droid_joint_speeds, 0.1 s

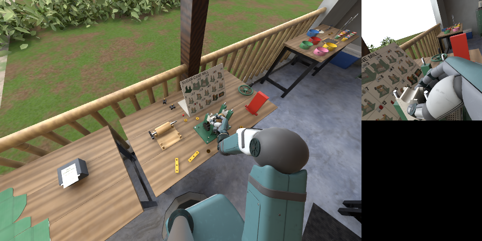R joints -62 49 116 -56 69, 327 572 957, -17 87 -47, 97 23 7, 23, tips 15 26 125, 21 65 125, 4 65 125. Torso joints 690. Base. Head 68 57. Camera -34 238 1628, 20 50 -84, 93 -37 0

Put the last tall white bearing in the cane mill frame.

[0.00, 0.33, -0.18, -0.15, 0.00, 0.91, 0.000, 0.000, 0.000, 0.000, 0.000, 0.000, 0.000, 0.000, 0.000, 0.000, 0.000, 0.000, 0.00, 0.00, 0.00]
